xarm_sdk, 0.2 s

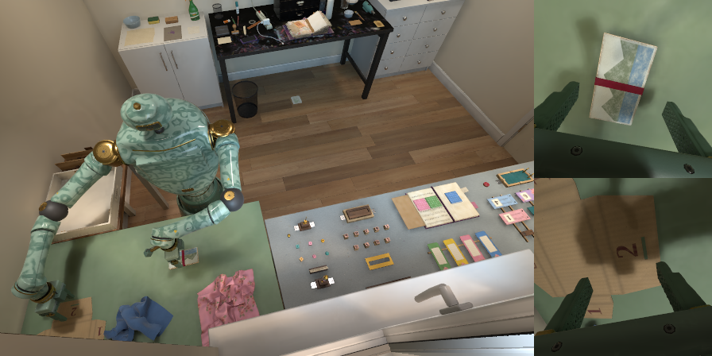R 608 -494 68, 22 0 -98, -98 0 -22, 77. L 482 -48 65, -1 -2 -100, -100 -4 1, 100. Base. Camera 918 304 1203, -54 8 -84, 20 98 -4
right.set_servo_cartesian([608.5, -494.1, 67.8, -167.3, 0.1, -89.8])
right.set_gripper_position(594)
left.set_servo_cartesian([481.6, -47.6, 64.8, 179.5, -1.0, -87.4])
left.set_gripper_position(773)
base.move(0.0, 0.0, 0.0)

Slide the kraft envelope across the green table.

right.set_servo_cartesian([613.0, -499.7, 45.0, -167.1, 0.3, -90.2])
right.set_gripper_position(371)
left.set_servo_cartesian([485.8, -44.9, 44.9, 179.8, -0.7, -87.9])
left.set_gripper_position(726)
base.move(0.2, -0.2, 0.0)
